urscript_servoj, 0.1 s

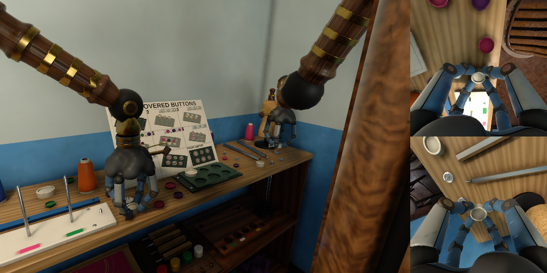R joints -10 27 55 80 -22 -94 14, 621 -516 70, 1 -1 -100, 53 -85 1, 38, tips 0 -29 179, 28 0 179, 0 28 179, -29 0 179. L joints 47 71 -139 108 -131 55 -42, 454 205 22, 0 0 -100, -59 -81 0, 31, tips 0 24 179, 25 0 178, -1 -26 179, -25 1 179. Torso joints 616. Base. Camera -100 281 392, 84 -45 -29, -46 -89 4
servoj([-0.1783, 0.4705, 0.9680, 1.3878, -0.3865, -1.6462, 0.2391]) # right
rq_move(206) # right
set_thumb([0.000, -0.029, 0.179]) # right
set_index([0.028, 0.000, 0.179]) # right
set_middle([0.000, 0.028, 0.179]) # right
set_ring([-0.029, 0.000, 0.179]) # right
servoj([0.8141, 1.2337, -2.4278, 1.8836, -2.2887, 0.9532, -0.7366]) # left
rq_move(214) # left
set_thumb([0.000, 0.024, 0.179]) # left
set_index([0.025, 0.000, 0.178]) # left
set_middle([-0.001, -0.026, 0.179]) # left
set_ring([-0.025, 0.001, 0.179]) # left
set_torso([0.616])
set_base([0.000, 0.000, 0.0000])

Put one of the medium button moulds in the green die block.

servoj([-0.2954, 0.4068, 0.9697, 1.4626, -0.3307, -1.6888, 0.2820]) # right
rq_move(225) # right
set_thumb([0.000, -0.027, 0.177]) # right
set_index([0.025, 0.000, 0.177]) # right
set_middle([0.000, 0.024, 0.177]) # right
set_ring([-0.025, 0.000, 0.177]) # right
servoj([0.8145, 1.2335, -2.4281, 1.8832, -2.2896, 0.9525, -0.7366]) # left
rq_move(234) # left
set_thumb([0.000, 0.022, 0.177]) # left
set_index([0.022, -0.001, 0.177]) # left
set_middle([0.000, -0.023, 0.177]) # left
set_ring([-0.022, 0.001, 0.178]) # left
set_base([0.000, 0.000, -0.0006])
